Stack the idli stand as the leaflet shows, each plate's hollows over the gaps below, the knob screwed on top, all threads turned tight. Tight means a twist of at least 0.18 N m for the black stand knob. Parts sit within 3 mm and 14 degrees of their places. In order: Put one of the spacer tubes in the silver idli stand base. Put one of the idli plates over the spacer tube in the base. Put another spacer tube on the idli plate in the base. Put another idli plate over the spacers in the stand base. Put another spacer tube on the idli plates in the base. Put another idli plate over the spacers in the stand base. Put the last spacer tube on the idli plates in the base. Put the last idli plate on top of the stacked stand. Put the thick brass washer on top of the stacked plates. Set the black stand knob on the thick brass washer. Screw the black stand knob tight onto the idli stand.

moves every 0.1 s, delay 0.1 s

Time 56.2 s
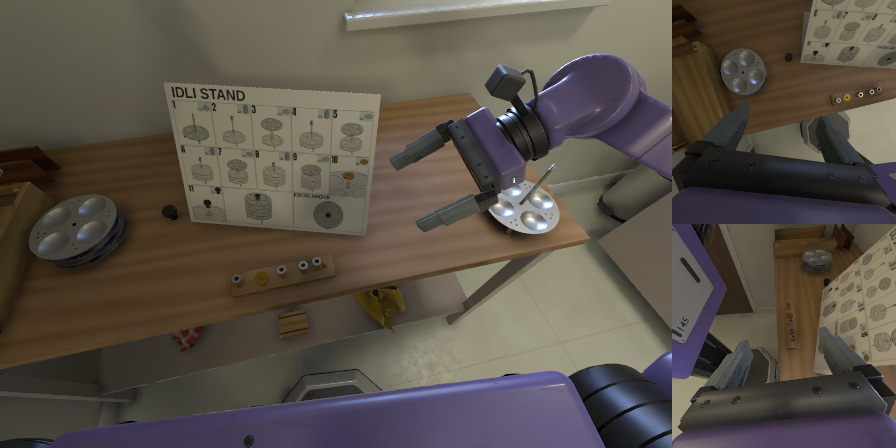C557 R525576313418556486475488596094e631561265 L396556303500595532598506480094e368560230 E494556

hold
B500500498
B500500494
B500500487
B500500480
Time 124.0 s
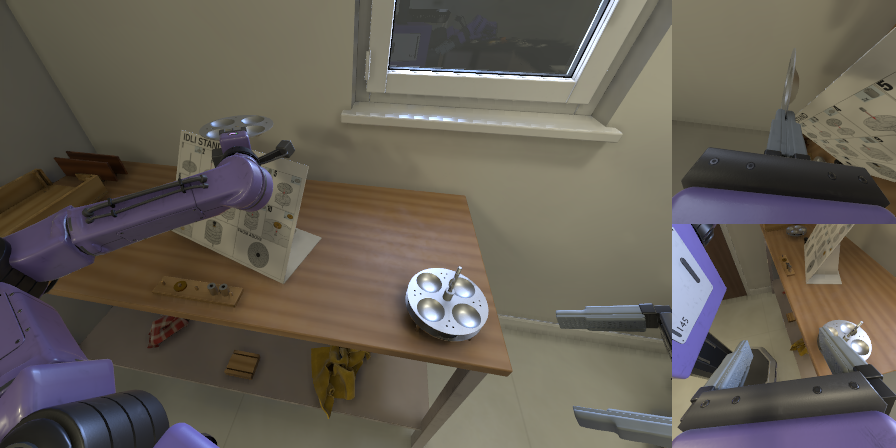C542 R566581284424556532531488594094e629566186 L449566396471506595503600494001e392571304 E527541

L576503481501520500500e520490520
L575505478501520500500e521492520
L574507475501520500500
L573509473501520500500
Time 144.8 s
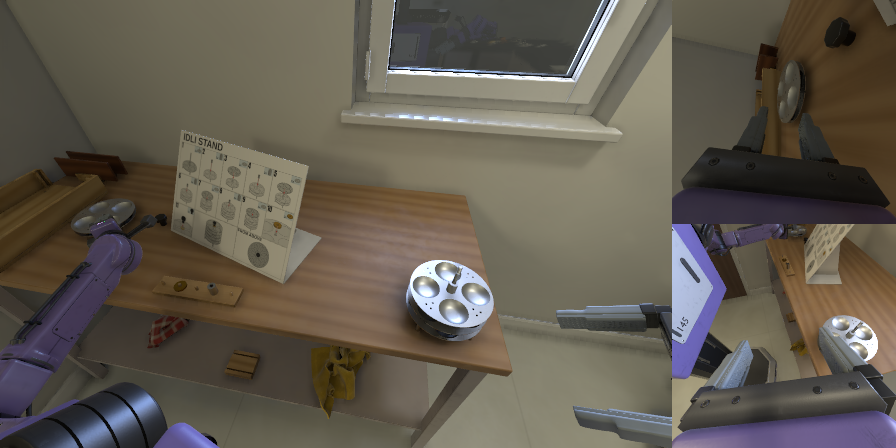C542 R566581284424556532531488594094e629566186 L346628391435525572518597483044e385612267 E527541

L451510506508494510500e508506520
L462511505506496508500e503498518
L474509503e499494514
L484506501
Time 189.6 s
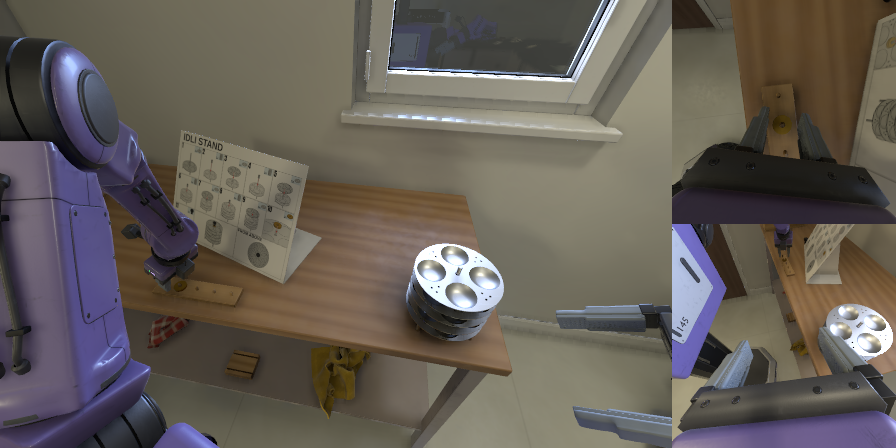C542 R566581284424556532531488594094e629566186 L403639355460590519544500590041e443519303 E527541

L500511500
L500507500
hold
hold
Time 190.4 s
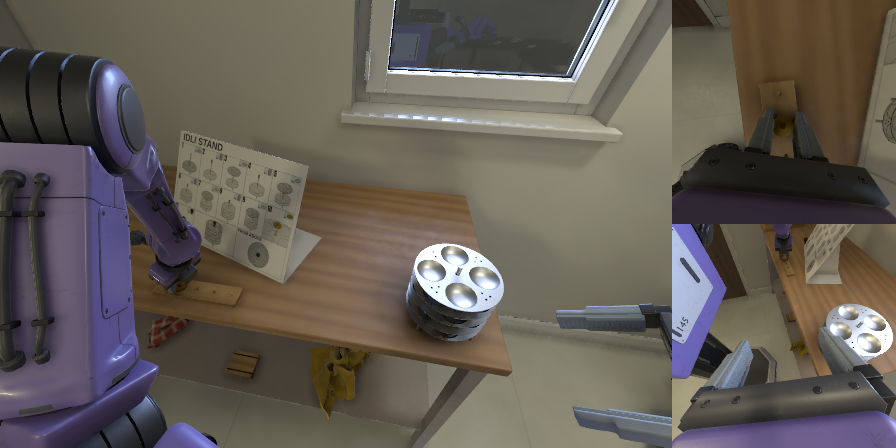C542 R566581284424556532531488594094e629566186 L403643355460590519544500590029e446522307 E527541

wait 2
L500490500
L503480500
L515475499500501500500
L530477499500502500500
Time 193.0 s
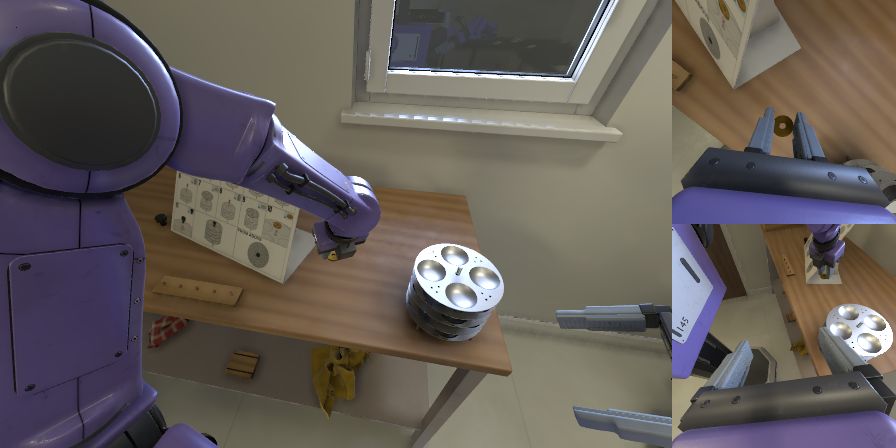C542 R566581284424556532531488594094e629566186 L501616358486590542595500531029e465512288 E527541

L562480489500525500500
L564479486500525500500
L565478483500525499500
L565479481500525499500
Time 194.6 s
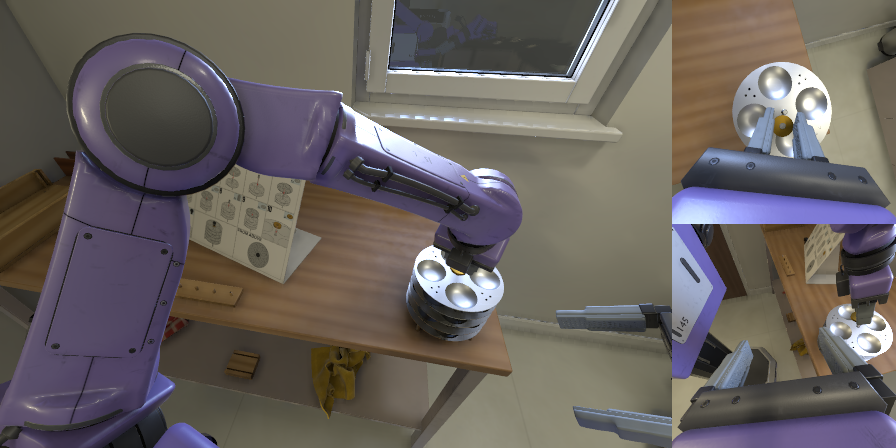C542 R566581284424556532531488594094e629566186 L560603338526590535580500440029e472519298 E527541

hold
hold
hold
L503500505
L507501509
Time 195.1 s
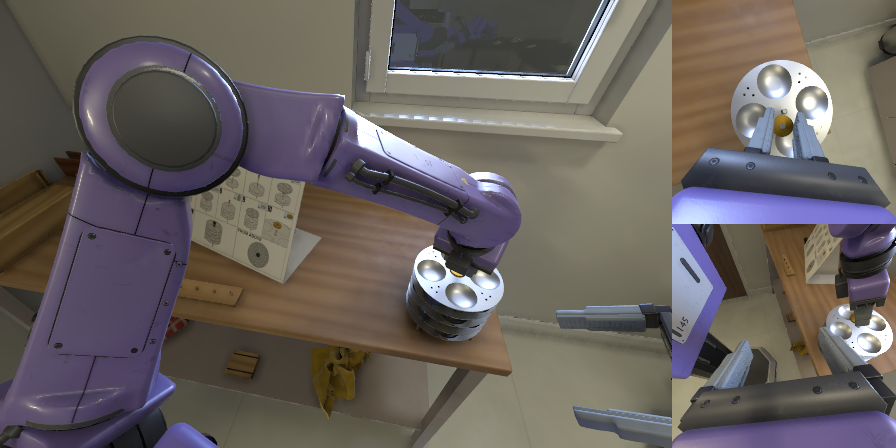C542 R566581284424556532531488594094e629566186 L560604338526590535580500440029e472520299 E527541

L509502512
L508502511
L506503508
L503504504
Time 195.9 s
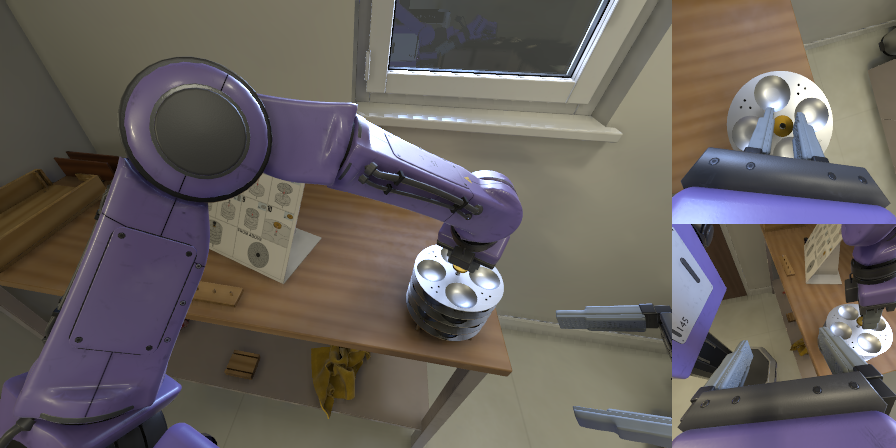C542 R566581284424556532531488594094e629566186 L564606342526590535580500440029e476523301 E527541

L500512500
L500511500
L500508500
hold
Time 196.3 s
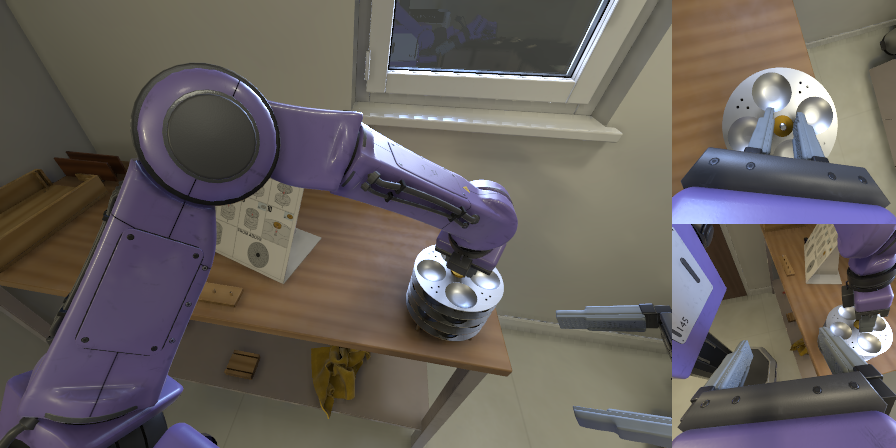C542 R566581284424556532531488594094e629566186 L564610342526590535580500440029e477524301 E527541

hold
hold
hold
R506496502503500498500 L500501500500500500512
R514493505506501495500 L499499499
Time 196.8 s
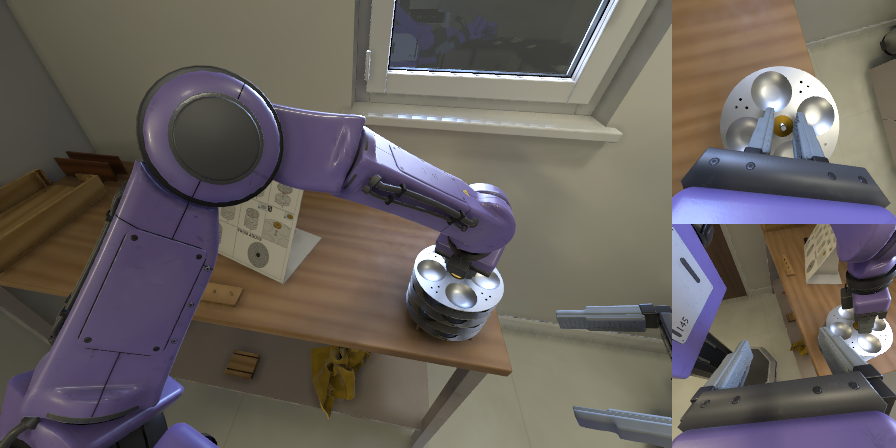C542 R566581284424556532531488594094e629566186 L564611342526590535580500440029e477524302 E527541

R529497510510502491500 L496491495
R540506515513503488460 L492481490
R547517518516503486460 L490470488
R547527520517503485460 L488462489
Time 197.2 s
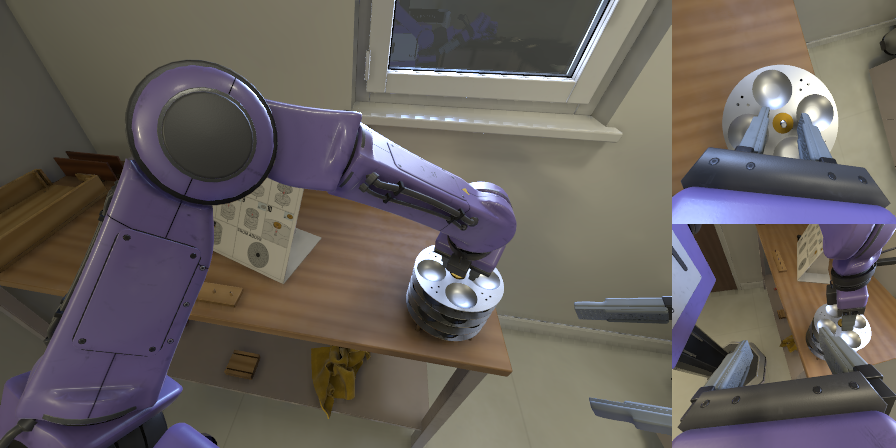C542 R573581286429558539531477592084e628567185 L563609341526590535580500440041e476523300 E527541

R544535523518503485460 L484453495
R538542525518503484500 L477447504499500499503
R528547526518503484500 L466448514498501499500
R517550526518504484500 L454455522497501498500
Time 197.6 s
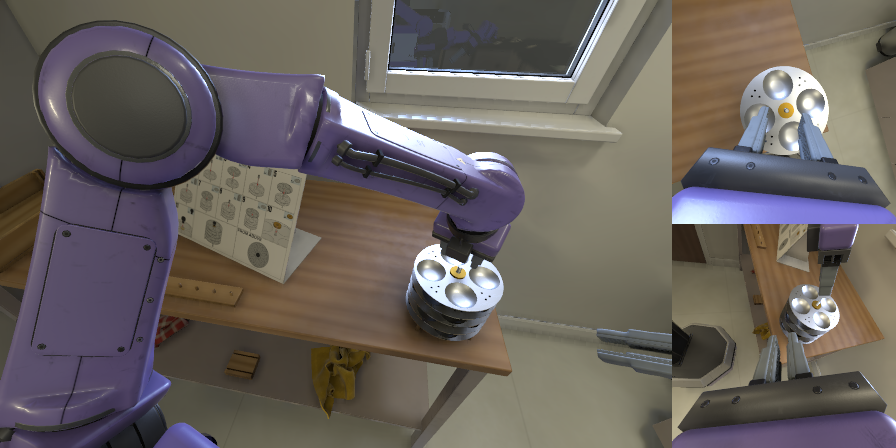C542 R587591294440560553528455584014e628572182 L558595339527590535580500440044e467517298 E527541

R503551525518504484500 L445466529497502498500
R493552524518504484500 L439476534497502498500
R483550522518504484500 L436486535496502498500
R477547520518503484500 L437493535496502497500
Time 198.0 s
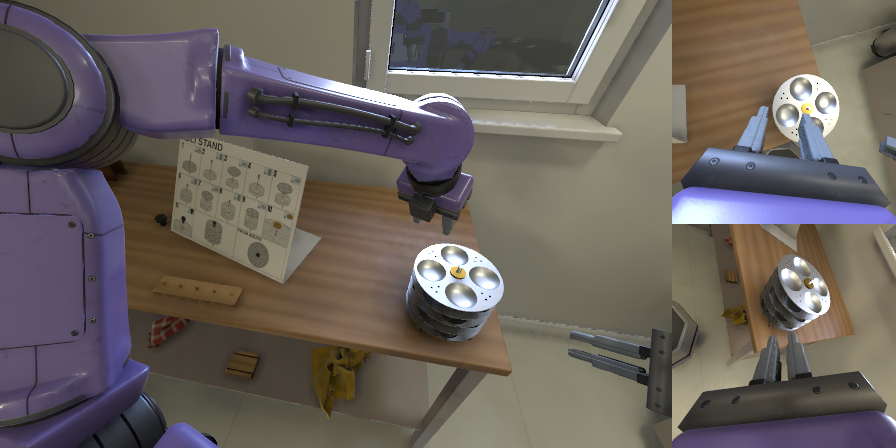C542 R591607302452558566522434572014e628574182 L542582347529590532579496439044e449516301 E527541

R474538516516503487500 L445498530496501497500
R475528512513502490500 L454500525497501498500
R476522508511501492500 L463501520497501499500
R478520507510500493500 L467502518498501499500
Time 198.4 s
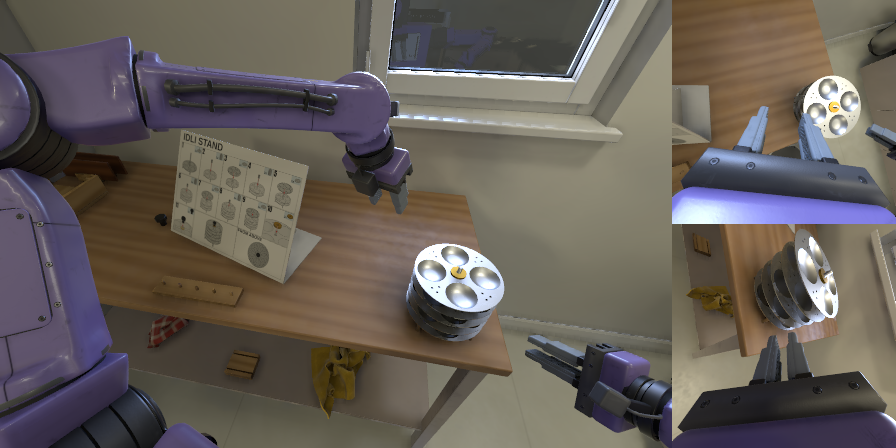C542 R585621308464552578512420559014e630573187 L524580357533590528578491438044e432521304 E527541

R478520507510500493500 L467502518498501499500e471518506
R479520508510500492500 L465503519498501498500
R478520508510501492500 L464503519497501498500
R478520509511502491500 L460504521497501498500
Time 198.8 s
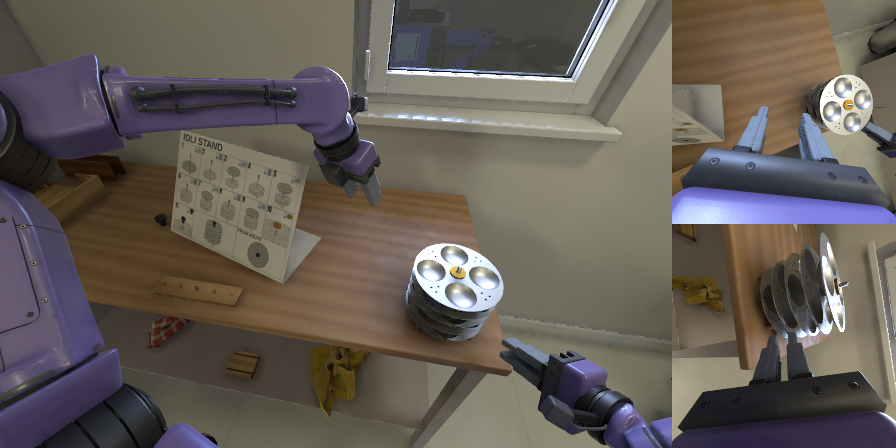C542 R578628310469546583506414550014e631576193 L513581363535590525577488437044e422527306 E527541

R478524509512502491500 L452504524497502498500e465532505
R480525509513502491500 L443505528497502497500e461541506
R483524508512502492500 L436507531496502497500e461547506
R488519507510501493500 L433508533e466543502
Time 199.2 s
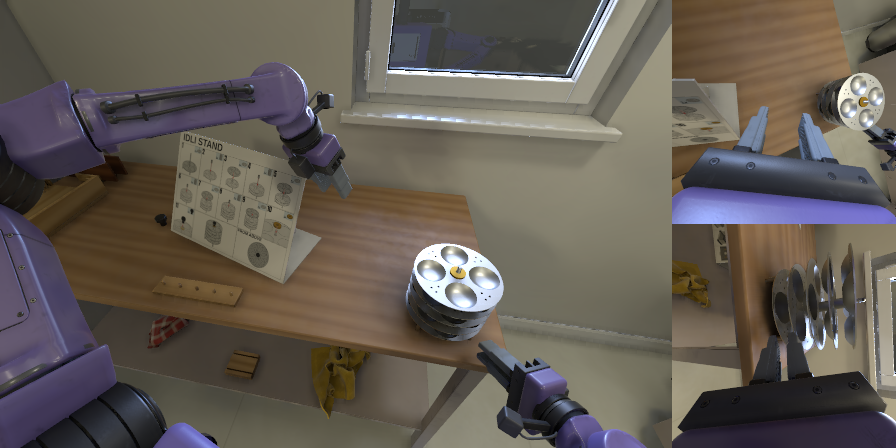C542 R571635313475539589497408540014e631585201 L499582370538590522575484436044e411536307 E527541

R493512504 L432508532497501498500e472539500
L433508531e477536499
L432507530498499499500e481531497
L431507531500497500500
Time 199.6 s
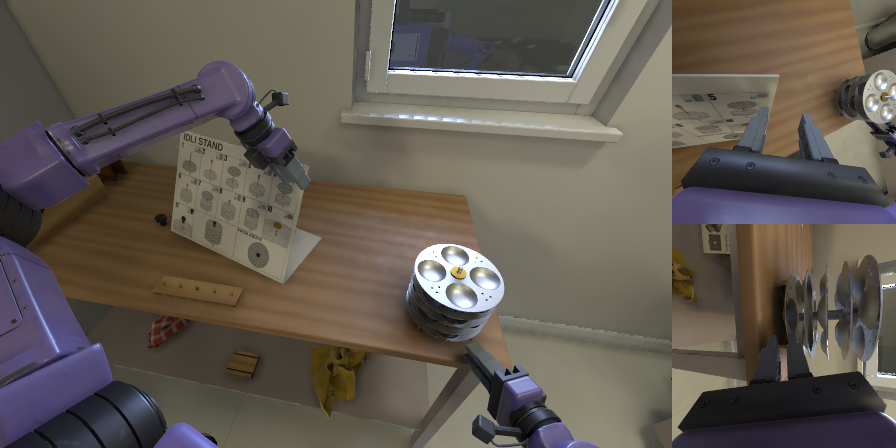C542 R568640314477533592492405532014e630591204 L477584380541589518573479435044e401550307 E527541

L429507531502491501500
L429507531503486502500
L429506531505482503500e485523491
L428505530506481503500e487522493
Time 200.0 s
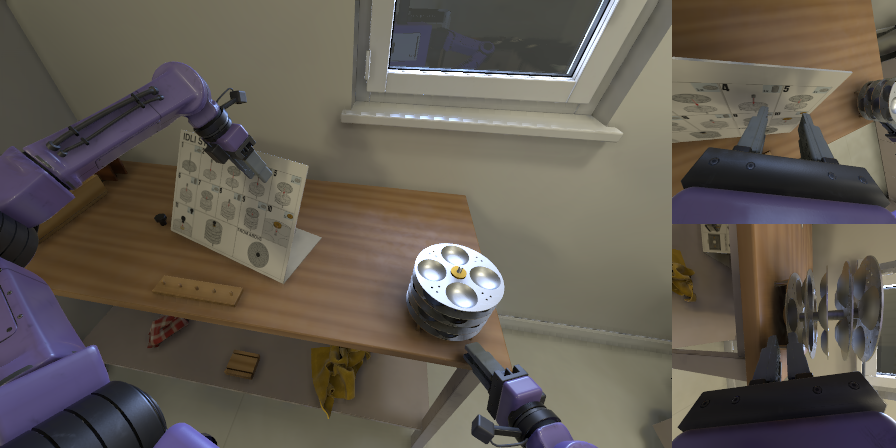C542 R568640314477533592492405532014e631591204 L455587390540589522578480441044e395557305 E527541

L427506530507480504500e488521492
L426506530507479504500
L426505529508479504500
L426505527509479504500
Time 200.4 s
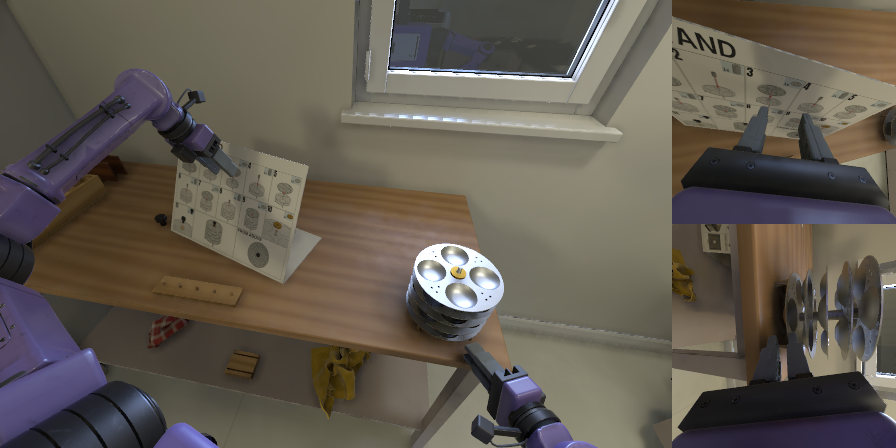C542 R568640315478533592492405532014e631591204 L432589399531588535589486457044e391564303 E527541

L425506526510479505500
L425509525510479505500
L425511524510479505500
L426515522510479504500
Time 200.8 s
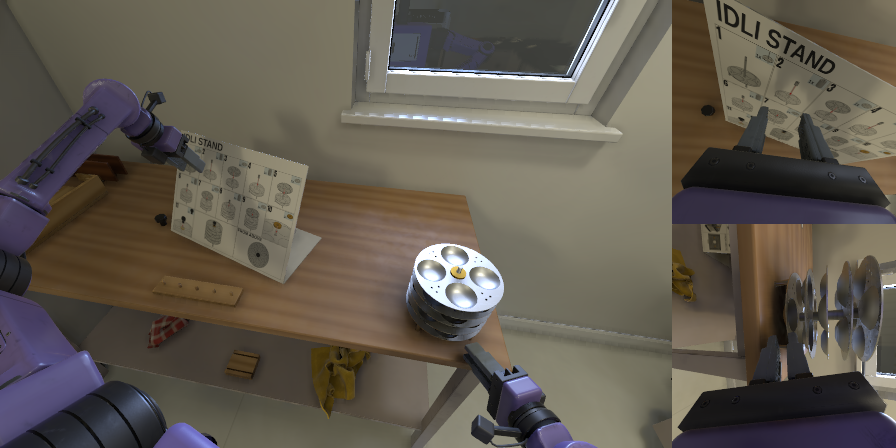C542 R568640315477533592492405532014e630591204 L408592407518586549597493477044e389569301 E527541

L427521520510479504500
L430529518511479504500
L436538516511479503500
L445547513510480503500
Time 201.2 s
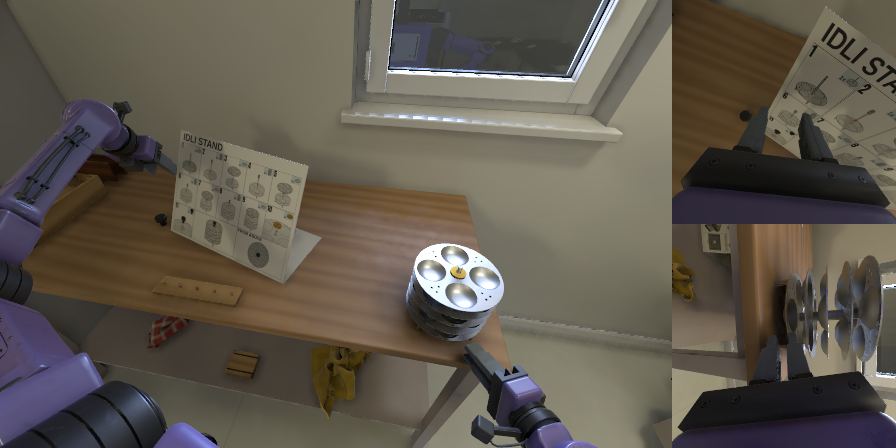C542 R568640315477533592492405532014e630591204 L384598414502580559600498500044e388573299 E527541

L456555510509483502500
L467557507508486502500
L478555504506491502500
L487548503
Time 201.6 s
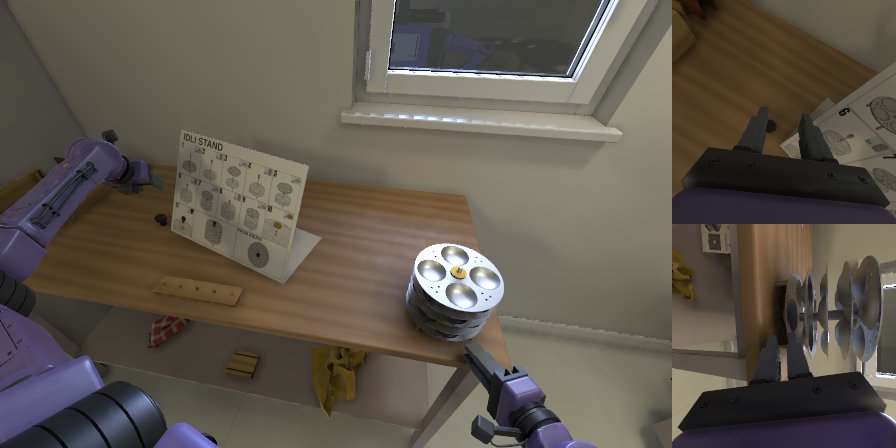C542 R568640315478533592492405532014e631591204 L368615417488575566598499519044e387578298 E527541

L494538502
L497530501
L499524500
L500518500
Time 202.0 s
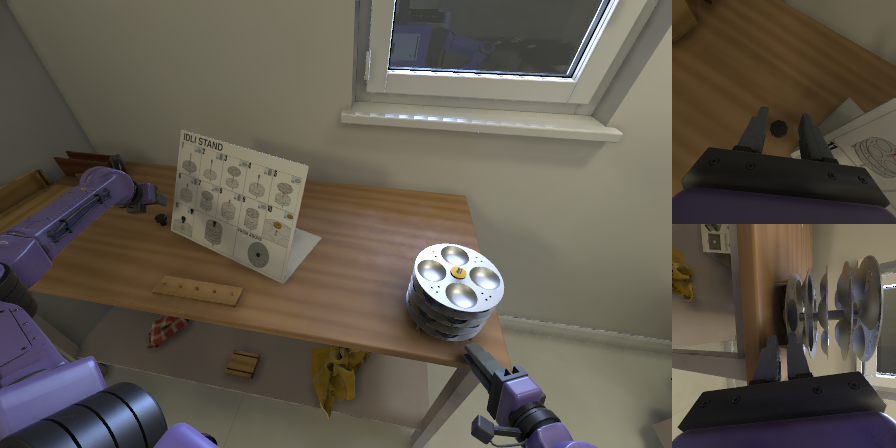C542 R568640315478533592492405532014e630591204 L365629418484572567597500523044e387578298 E527541

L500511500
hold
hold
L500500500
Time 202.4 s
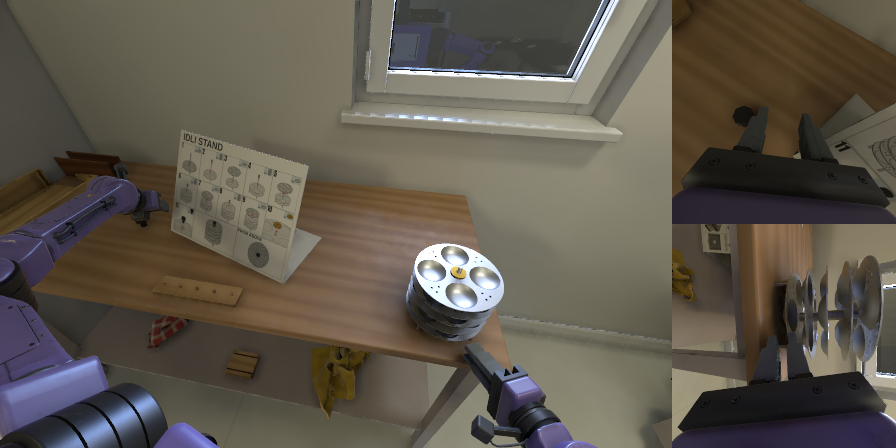C542 R568640315478533592492405532014e630591204 L365634418484572567597500523044e388577299 E527541

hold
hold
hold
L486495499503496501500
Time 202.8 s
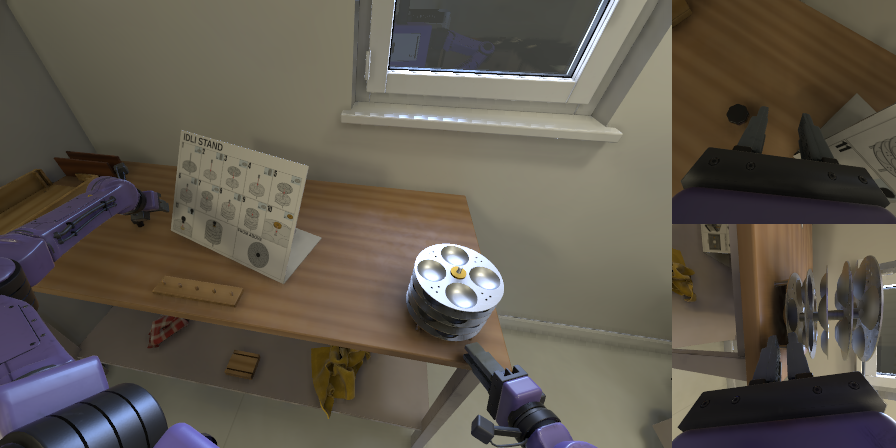C542 R568640315478533592492405532014e630591204 L365634418484572567597500523044e388577300 E527541

L472490497505493502500
L459488495507490502500
L455491494508489502500
L462500495507489502500
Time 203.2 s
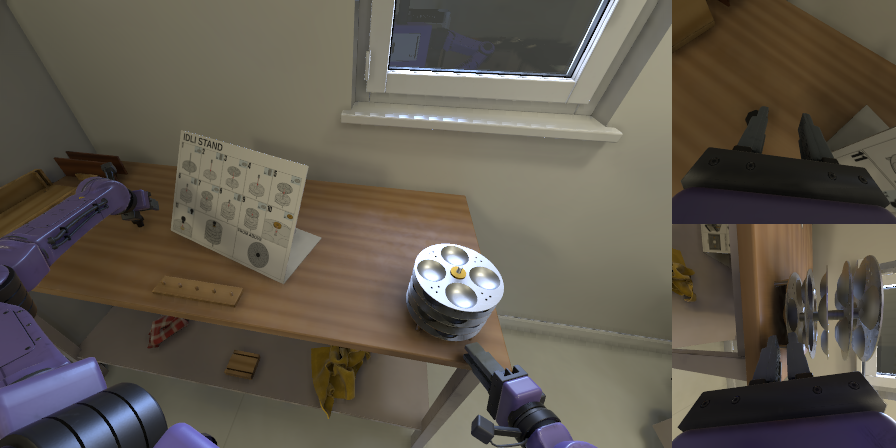C542 R568640315477533592492405532014e630591204 L356631417478568570595500530044e387579298 E527541

L473509496506491502500
L485510498504494502500
hold
hold
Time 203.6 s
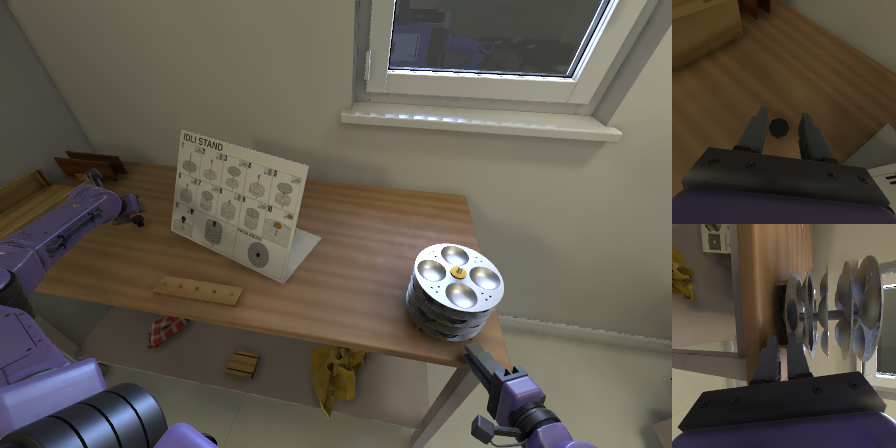C542 R568640315478533592492405532014e630591204 L348633415470563571592500539044e387580297 E527541

hold
L500500500
hold
hold
R499501507 L500508500
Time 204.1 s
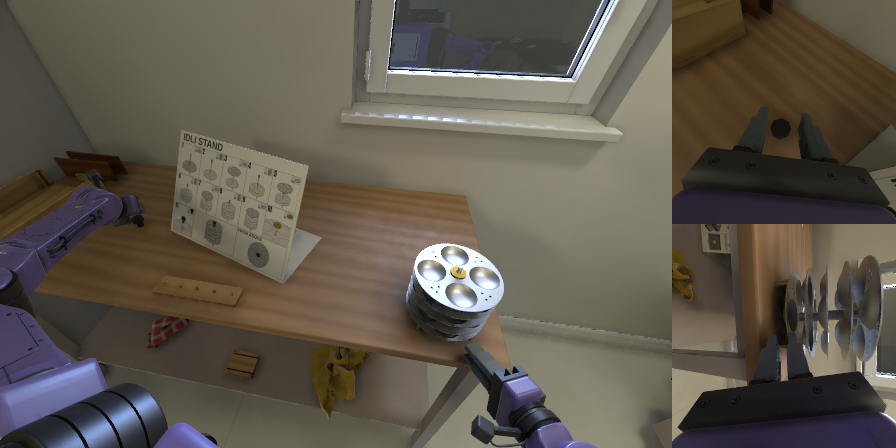C542 R568640315478533592492405532014e630591204 L347633415469563571592500540044e387580298 E527541

R498501513 L500516499
R497501518 L500521500
R497501519 L500521500
R497500514 L499517500
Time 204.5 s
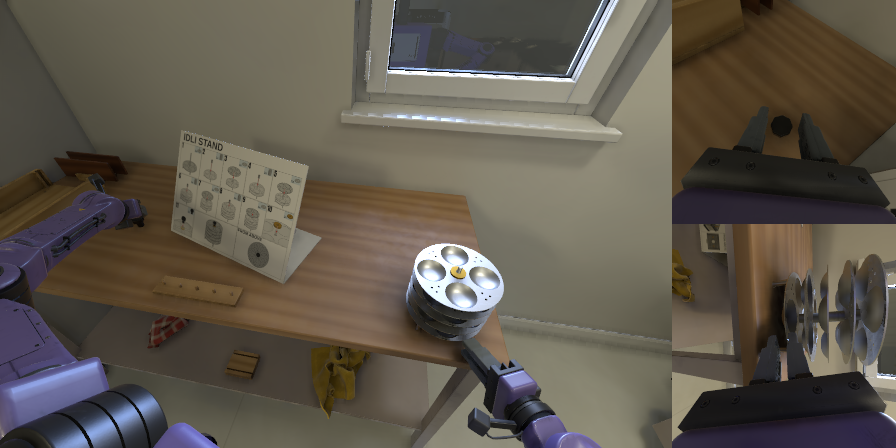C542 R568641318477532592492405532014e630592208 L347637415469563571592500540044e388578299 E527541

R499500508 L500512499
hold
R500500501 L500503499
hold
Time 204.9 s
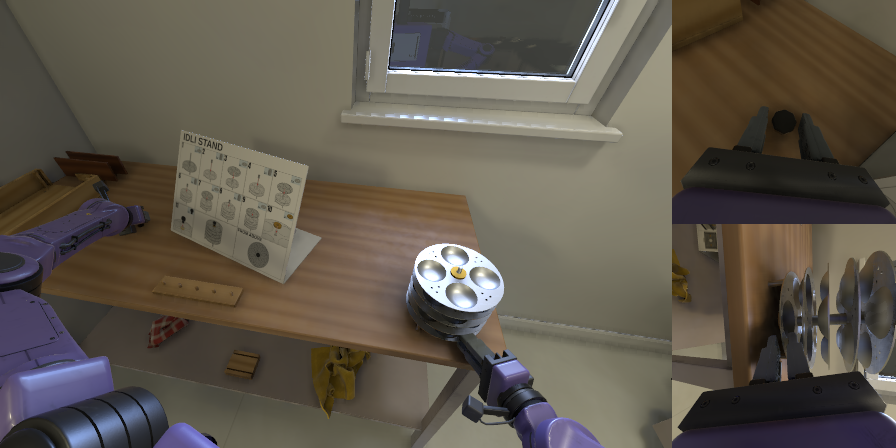C542 R567641321478533592492405532014e630592211 L347642415469563571592500540044e390577302 E527541

R500500500500500500486 L500500500500500500460
R500500500 L500500500500500500460
L500500500500500500460
hold
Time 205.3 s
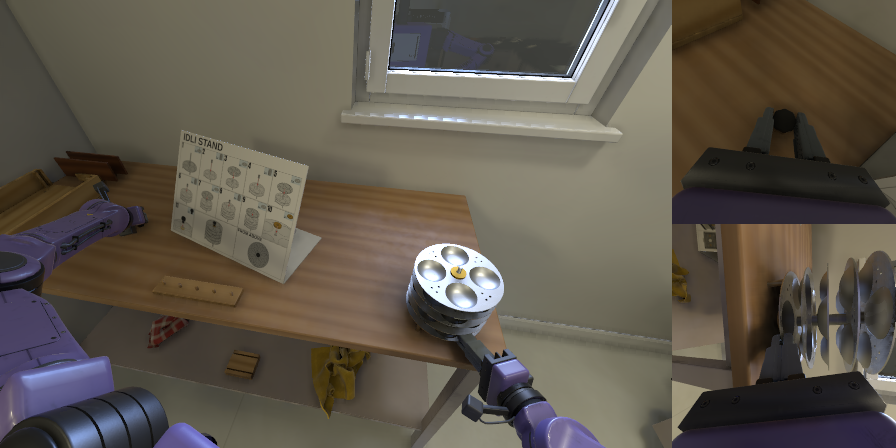C542 R567641321477532592492405531004e630592211 L347642415469563571592500540030e390577302 E527541

hold
hold
L500488500
L503475500
L513463498
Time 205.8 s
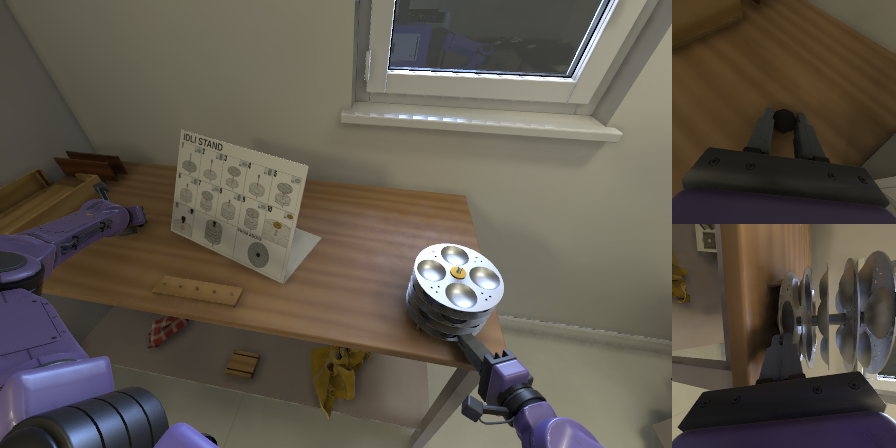C542 R567641321477532592492405531004e630592211 L347642415469563571592500540030e390577302 E527541

L524456495500501500500
L538454491500505500500
L548455488501510500500
L557460484501514501500
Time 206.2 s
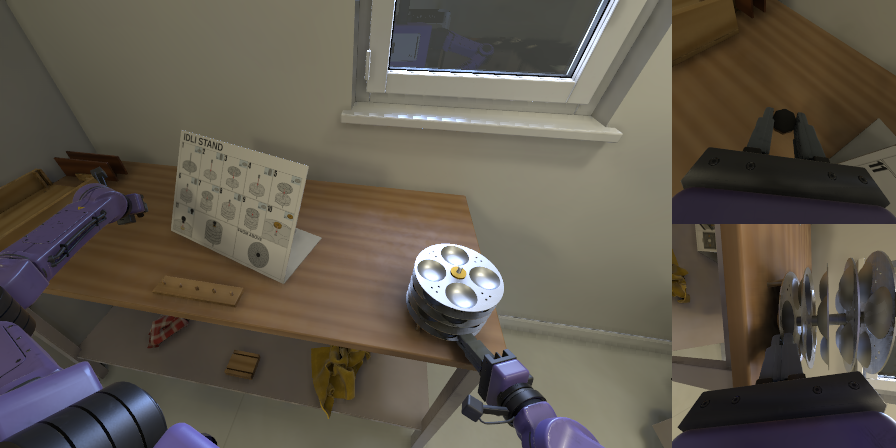C542 R567641322477532592492405531004e630592212 L354630414471564571593500538030e385586293 E527541

L563466481501517501500
L567472479500519500500
L569477478500520500500
L571480477500520500500
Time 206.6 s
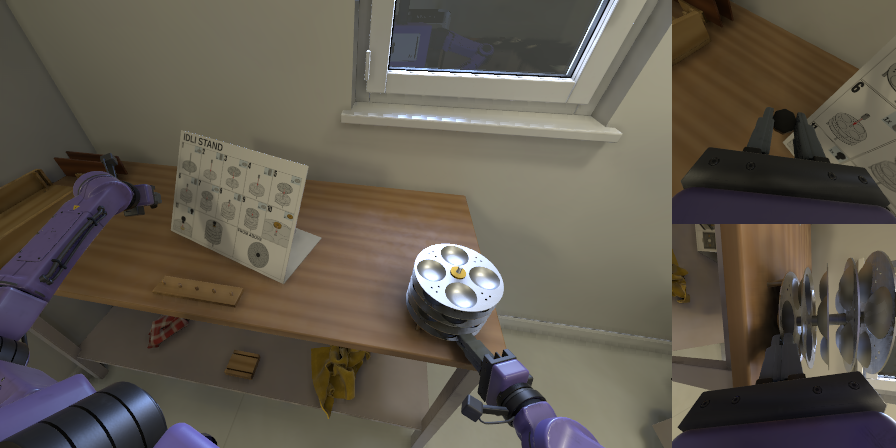C542 R567641322477532592492405531004e630592212 L373618409483563576597500522030e383595284 E527541

L572483476500520500500e499511486
L573485475499520500500e500510489
L574486474499520499500
L574487474499521499500
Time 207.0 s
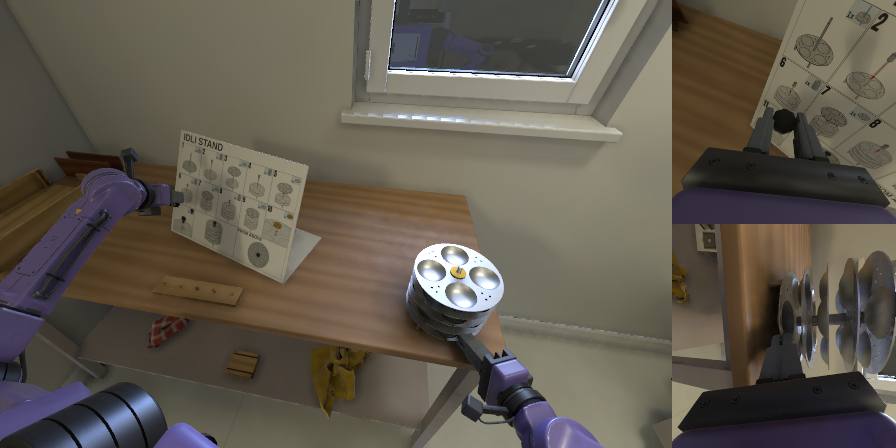C542 R567641322478532592492405531004e630592212 L395611402498562578600501501030e382599279 E527541

L574488473499521499500
L573490472499521500500e500501498
L574491471499520500500
L574491470499520499500
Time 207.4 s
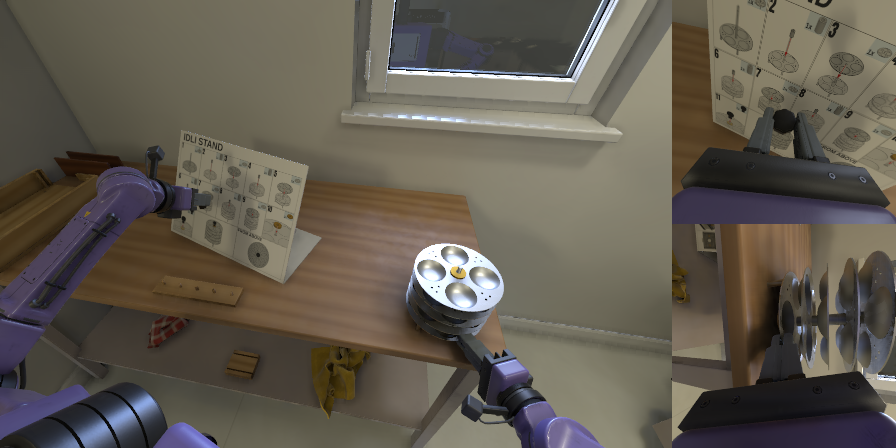C542 R567641322478532592492405531004e630592212 L418607393515562577598501480030e382600277 E527541

L574491469499520499500
L573492468499521499500
L573493468499521500500e500491512
L573493468499521500500
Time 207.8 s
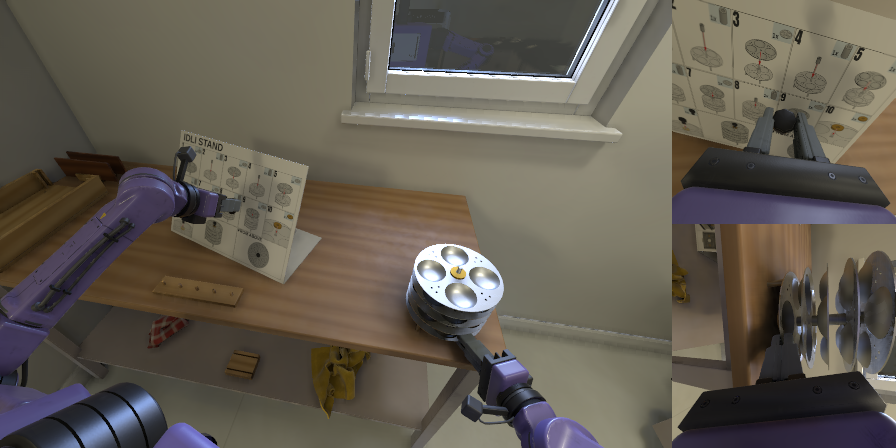C542 R567641322478532592492405531004e630592212 L441603384531562572592501460030e382599278 E527541

L573493468499520500500
L572493467499520499500
L572494466499520499500
L571494466499521499500
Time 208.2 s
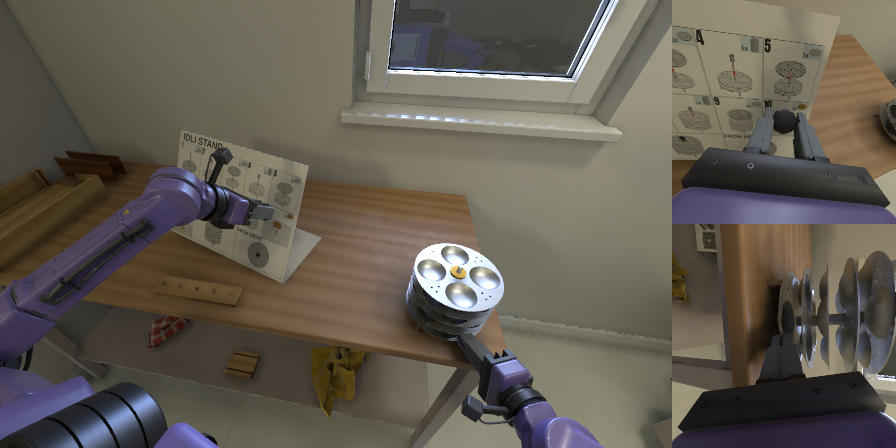C542 R567640322478532592492405531004e630592212 L463600375545563563581501441030e382594284 E527541

L571495466499521500500
L571495466499520500500
L571495466499520500500
L571496466499520499500
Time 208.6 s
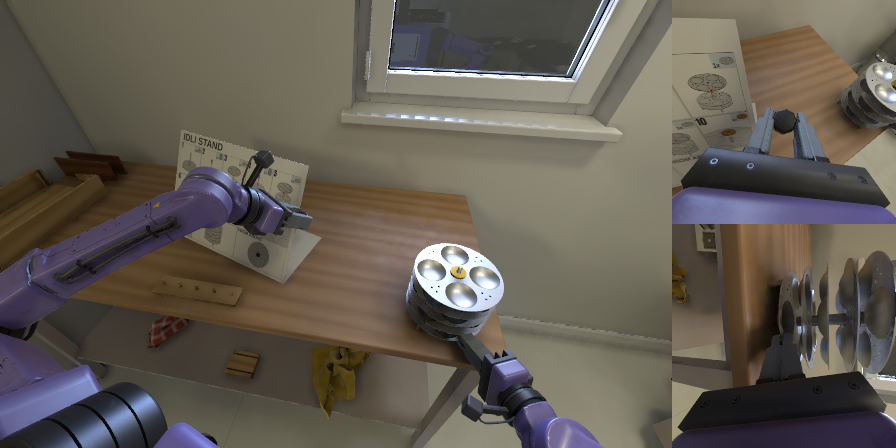C542 R567640322478532592492405531004e630592212 L486598364558563552566501425030e384583293 E527541

L570496467499520499500
L570497467499520499500
L570497467499520500500
L571498467499519500500
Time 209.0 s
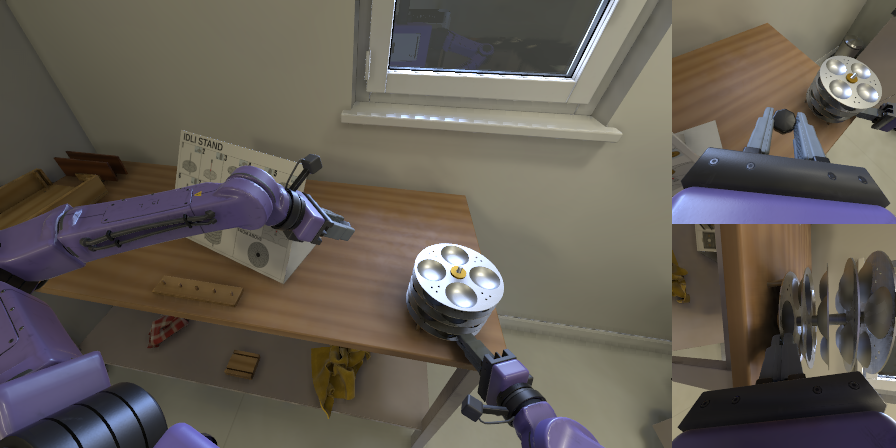C542 R567640322478532592492405531004e630592212 L508596354568563538548501413030e392566304 E527541

L570499469500516499500
L569500470500511499500
L567501473
L561503477499503499500
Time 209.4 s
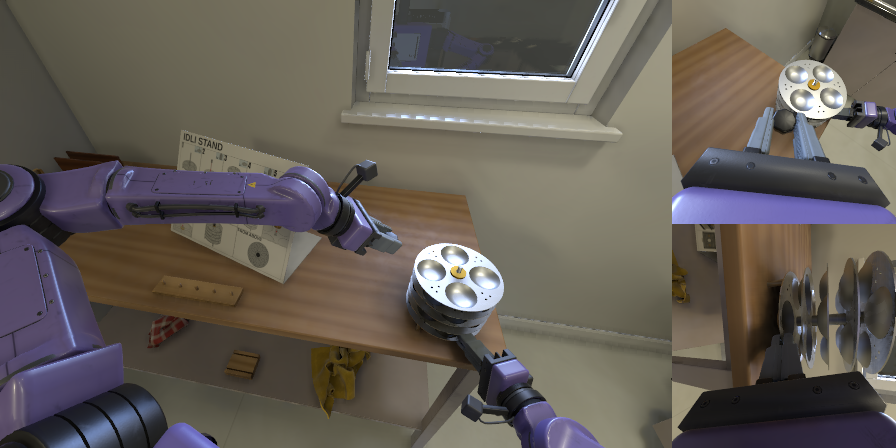C542 R567640322478532592492405531004e630592212 L530595345573563525532501405030e408551314 E527541

L554505481e555478515
L545508486
L535511490
L523512494
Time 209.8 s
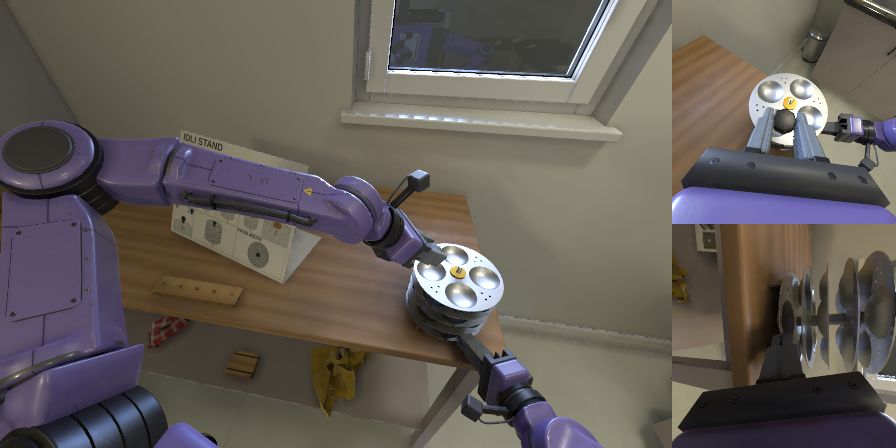C542 R567641322478532592492405531004e630592212 L548596339574563523530501404030e426542320 E527541

L512512497
hold
L501505500
hold
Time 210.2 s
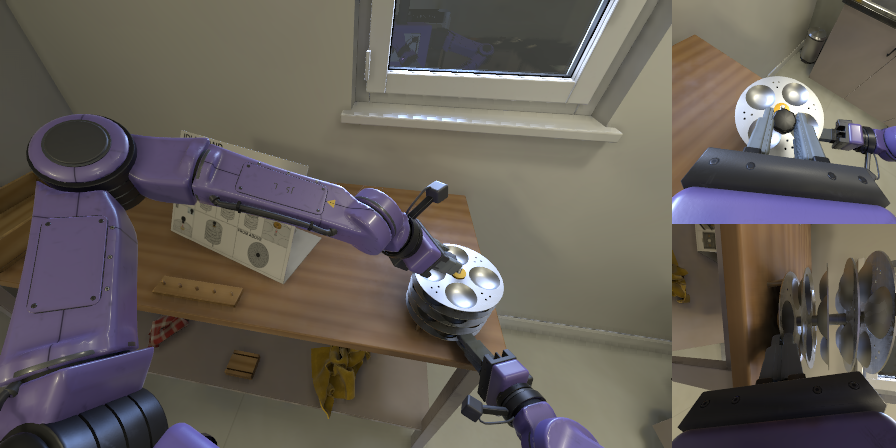C542 R567641321478532592492405531004e630592211 L554600337574563523529500404030e432541321 E527541

hold
hold
hold
L511500503
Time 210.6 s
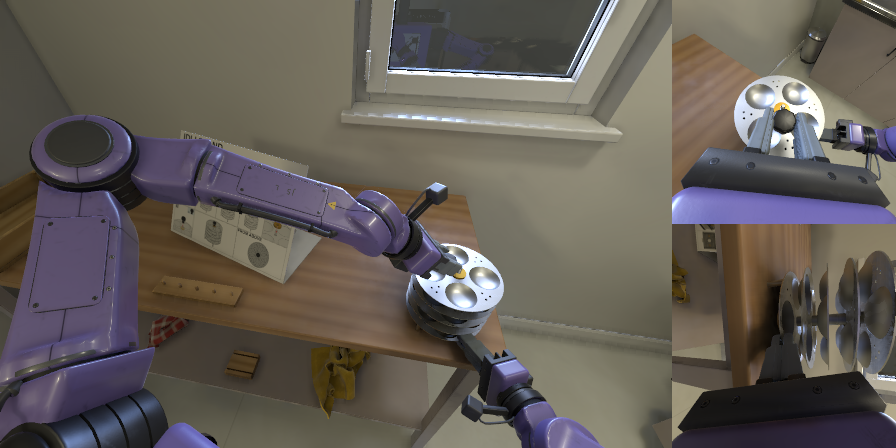C542 R567641322478532592492405531004e630592212 L554600337574563523530500404030e433542321 E527541

L521501506
L527502508
L525502508
L517502506
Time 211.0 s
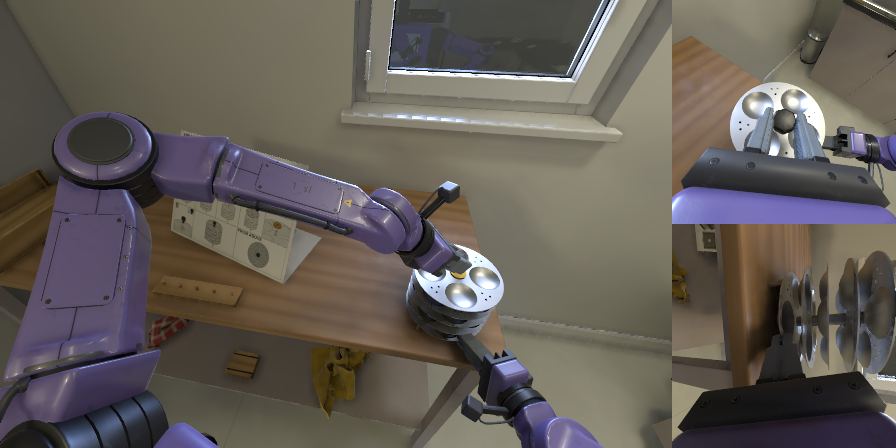C542 R567641322478532592492405531004e630592212 L560601339574563523529500404030e438541322 E527541

L510503503
L504505502
L502507500
L500509500
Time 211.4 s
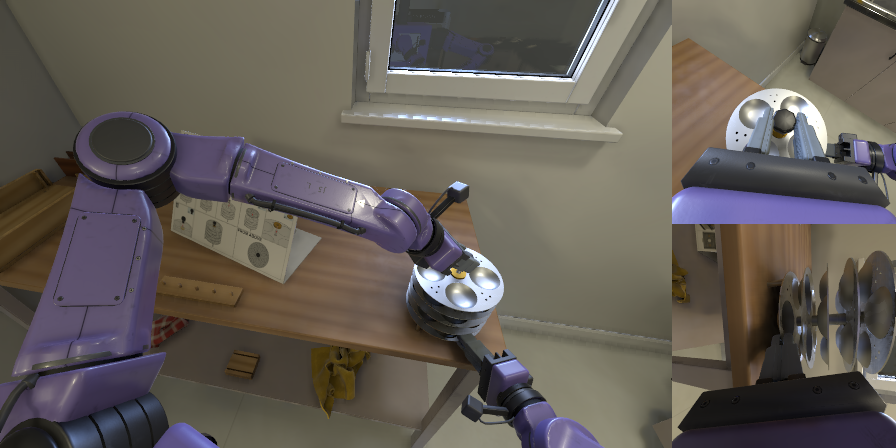C542 R567641321478532592492405531004e630592211 L563602340574563523529500404030e443541323 E527541

L500510500
hold
hold
hold
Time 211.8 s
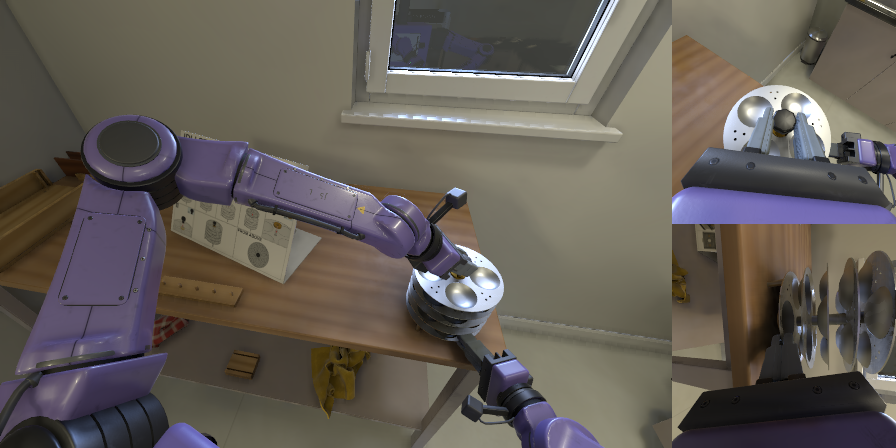C542 R567641321477532592492405531004e630592211 L563605340575563523530500404030e443542324 E527541

hold
L500501499500500500511
hold
hold
L500500500
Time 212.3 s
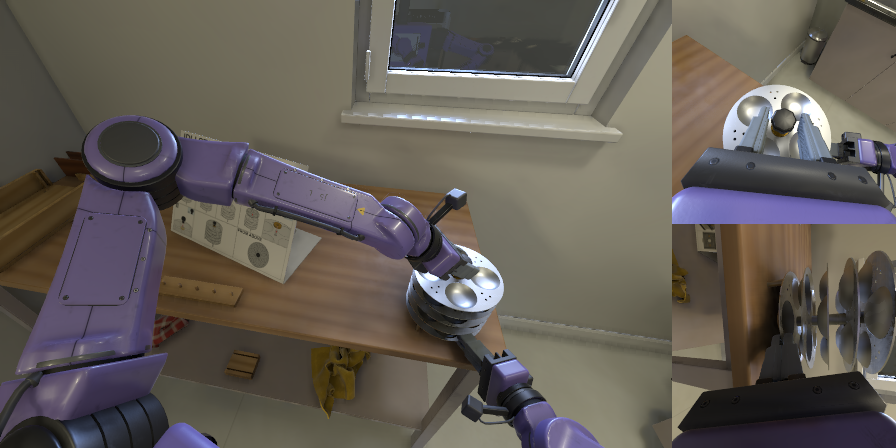C542 R567641322477532592492405531004e630592212 L563605340575563523530500404041e443543324 E527541

L500500500500500502500
L500501501498500507500e508493497
L500502501496500513500
L500502501494500518500
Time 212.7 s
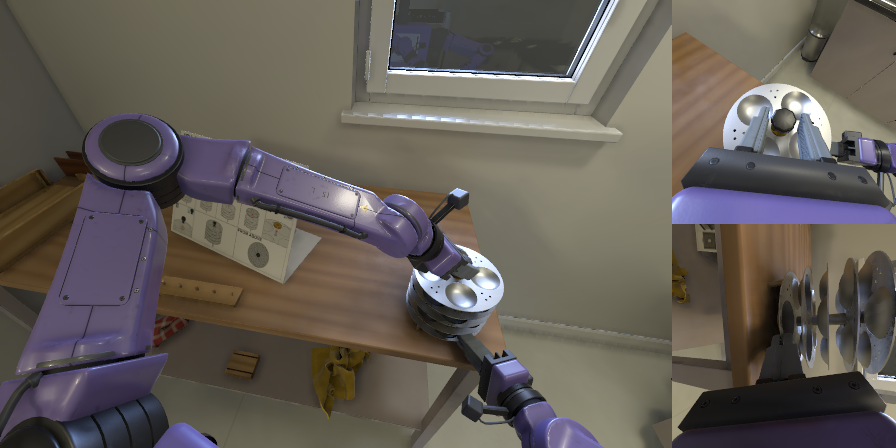C542 R567641322477532592492405531004e630592211 L563605340572566522530500404041e444542324 E527541

L500502499494500521500
L500502499493500522500
L499502498493500522500
L499502498493500522500
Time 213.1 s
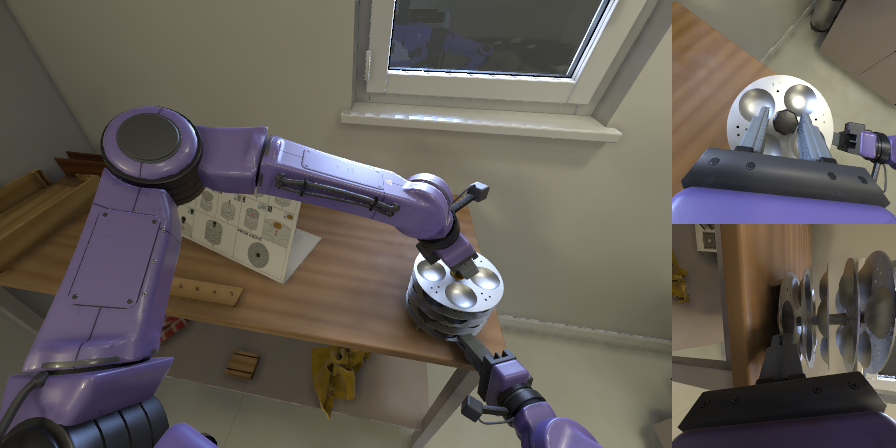C542 R567641322478532592492405531004e630592212 L563606341555581518530500405041e451540323 E527541

L499501498493500522500
L499501498493500522500
L498500499493500522500
L498500499493500522500
